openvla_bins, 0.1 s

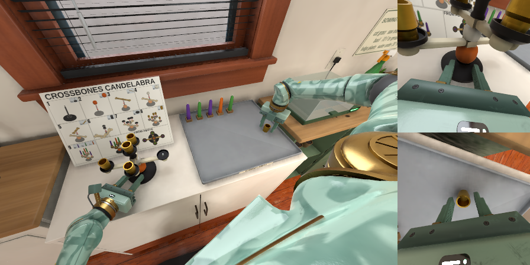R 340 -27 726, 0 66 75, 74 50 -45, 46. L -244 168 557, 27 -48 84, 96 21 -19, 41. Base. Head -37 48. Camera 552, 0 -67 -74

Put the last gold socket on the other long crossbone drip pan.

128 128 128 128 128 128 107 128 128 128 128 128 128 93 128 128 128 128 128
